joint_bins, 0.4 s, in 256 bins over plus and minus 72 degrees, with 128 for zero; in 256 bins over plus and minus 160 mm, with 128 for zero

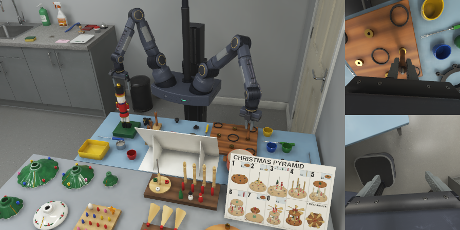R joints 10 2 -23 127 -24 42 -17, 271 -379 891, 0 0 -100, 0 -100 0, 110. L joints 55 27 13 86 -25 56 -42, 365 566 867, 0 0 -100, 16 99 0, 17. Torso joints 478. Base. Camera 1704 823 1902, -71 -40 -58, -45 89 -6

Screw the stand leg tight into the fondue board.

128 128 128 128 128 128 128 255 141 130 147 128 117 131 49 0 128 128 128 128
